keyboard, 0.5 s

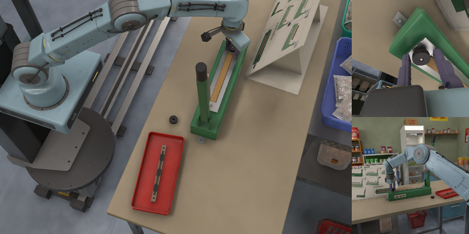R 147 1242 922, 0 100 0, 56 0 -83, 37. Base. Camera 1329, -3 89 46, 100 3 0

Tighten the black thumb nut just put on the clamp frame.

> a5 s15 q55
